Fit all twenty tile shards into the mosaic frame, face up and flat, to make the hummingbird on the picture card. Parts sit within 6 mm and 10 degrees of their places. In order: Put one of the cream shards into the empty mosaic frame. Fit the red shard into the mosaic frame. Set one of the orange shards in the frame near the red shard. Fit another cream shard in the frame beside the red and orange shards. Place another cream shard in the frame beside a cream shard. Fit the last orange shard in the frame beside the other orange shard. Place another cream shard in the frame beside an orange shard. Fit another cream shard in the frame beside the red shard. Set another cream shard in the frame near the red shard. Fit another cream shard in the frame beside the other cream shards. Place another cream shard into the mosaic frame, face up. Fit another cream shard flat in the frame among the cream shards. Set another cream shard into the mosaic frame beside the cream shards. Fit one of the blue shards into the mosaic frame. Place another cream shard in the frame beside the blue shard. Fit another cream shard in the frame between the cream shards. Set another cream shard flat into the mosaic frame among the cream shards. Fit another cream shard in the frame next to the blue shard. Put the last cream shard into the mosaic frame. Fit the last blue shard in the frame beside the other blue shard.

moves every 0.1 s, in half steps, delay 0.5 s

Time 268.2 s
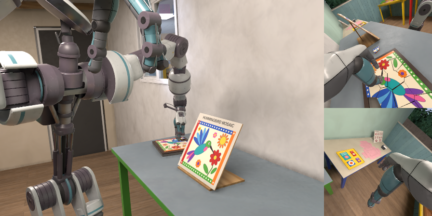C510 R484502352500600500575500434119t521486652i530630654m506630655e370507340 L517620663485599496481501598015t521467653i523416655m509446593e518480626

L512502394497482505500t500502501i500498501m500500501
L509510408497484503500t500498500i500501500m501500500
L508518428497486503500t500506502i499494502m500500503
L505524452t500504501
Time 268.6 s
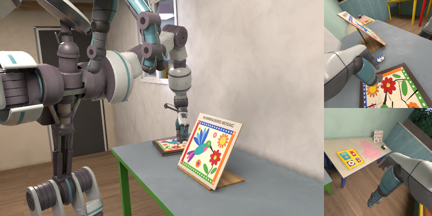C510 R484503352499600500575500434119t521486652i530630654m506630655e370507340 L519618640481598494468499595010t522463652i523420654m508446592e517468621

L504526472498496502500
L503522488
L500514498
L500506500
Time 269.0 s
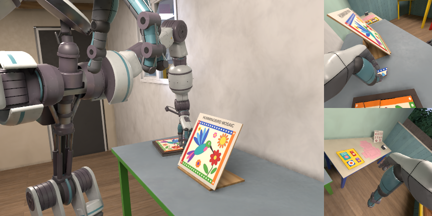C510 R484503352500600500575500434119t521486652i530630654m506630655e370507340 L522620617479597490456499590007t522461652i524422654m509446592e517462618

hold
L500500500
hold
hold
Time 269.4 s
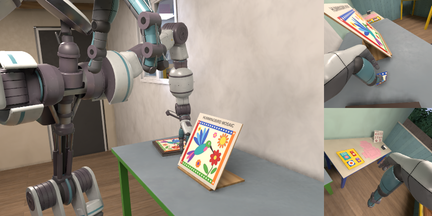C510 R484502352500600500575500434119t521486652i530630654m506630655e370507340 L522625613478597489454499589012t522465653i523419655m509446593e518464619

L497512503500502500500
L497522505498504498500
L497528503
L499526504500502500500
L500520502
